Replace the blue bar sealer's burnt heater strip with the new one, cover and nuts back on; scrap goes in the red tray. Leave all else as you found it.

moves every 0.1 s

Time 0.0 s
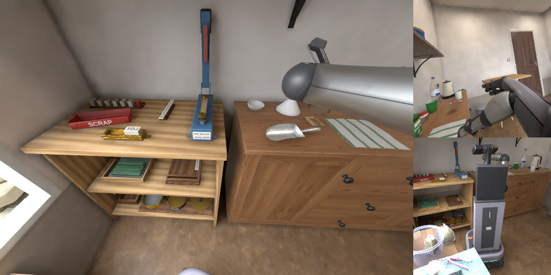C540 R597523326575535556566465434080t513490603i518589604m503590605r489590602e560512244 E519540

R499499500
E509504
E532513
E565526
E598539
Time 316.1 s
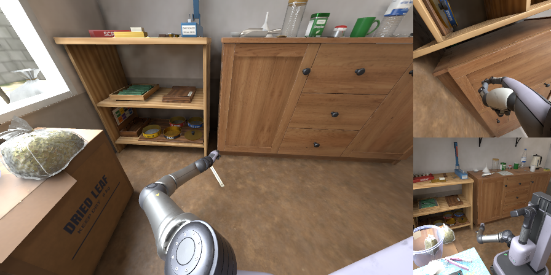C535 R518655406551579534534446577000t528566580i524593602m505534554r491531549e455604313 E414535

R451528468493516515500e486442511
R442523468492514515500e492440512
R434518470491511516500e497443510
R428511471490508516500e502445510
R425503473490506515500e507447508
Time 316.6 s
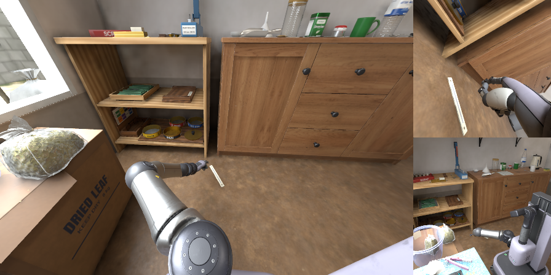C535 R495665393537592516558464573000t528566580i524593602m505534554r491531549e451581317 E414535

R423495475491504515500e511452509
R424487477492503514500e513456507
R427480480493501514500e515459506
R432474482494500513500e516463505
R437470485496499512500e517468505
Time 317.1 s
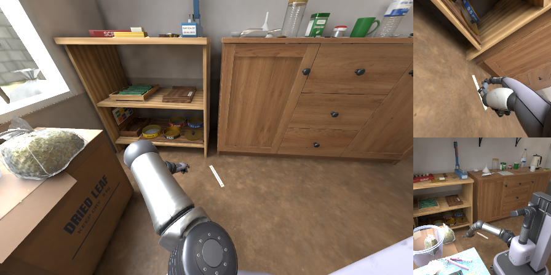C535 R464661383519598504566484573000t528566580i524593602m505534554r491531549e456563319 E414535

R443468487497499511500e518472504
R450468489497499510500e517476503
R458469490498499509500e516480503
R466471492498499508500e514484503
R473475494499499507500e512487502
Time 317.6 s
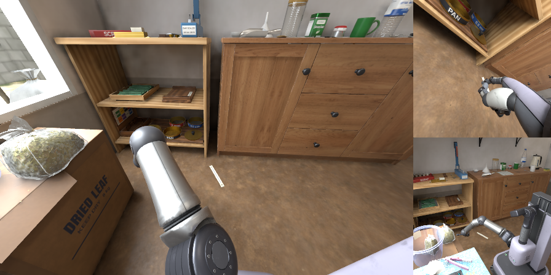C535 R444649379505600500566496575000t528566580i524593602m505534554r491531549e463553321 E414535

R480480495499499505500e509491502
R486486497e506494501
R492491498
R497495499500500501500
hold
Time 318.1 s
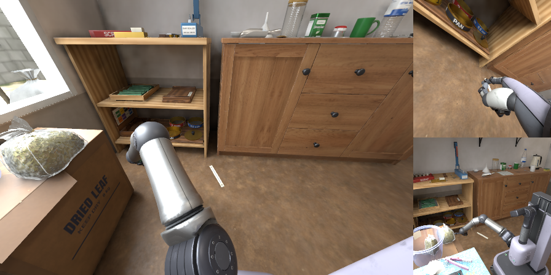C535 R438644377500600499566500575000t528566580i524593602m505534554r491531549e465550321 E414535

R500499500
hold
hold
B500499499
B499497490
B499494476
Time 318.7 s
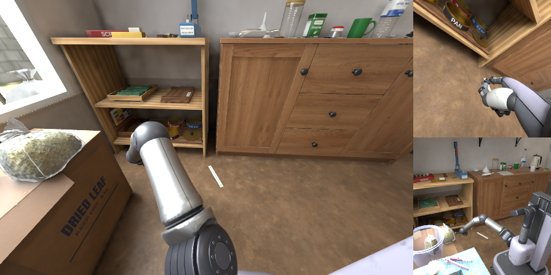C535 R438644377500600500566500575000t528566580i524593602m505534554r491531549e464550320 E414535

B498491460
B496488446
B495485436
B495484430
B495483429
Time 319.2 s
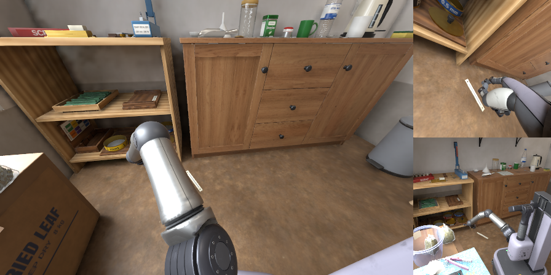C535 R438644377500600499566500575000t528566580i524593602m505534554r491531549e462550319 E414535

B495484431
B496486438
B497489449
B498491463
B499495479
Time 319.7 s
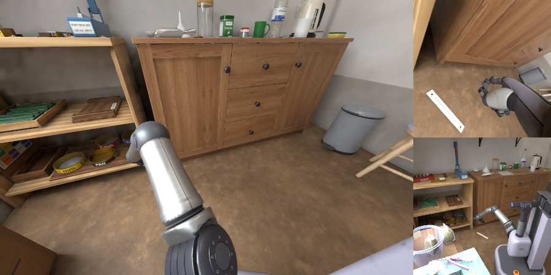C535 R437644377500600499566501575000t528566580i524593602m505534554r491531549e464550320 E414535

hold
hold
hold
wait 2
Rt500499501
Rt499489512i497499501m500500501
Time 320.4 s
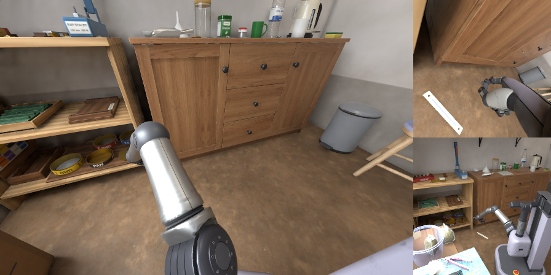C535 R438644377500600499566500575000t528565580i524593602m505534554r491531549e465550321 E414535

Rt496471523i494498502m500501504r500501502
Rt490441525i491496502m500500505r501501504
Rt487437514m500502507
Rt489455504i494498500r500501504
Rt493475497r500502503
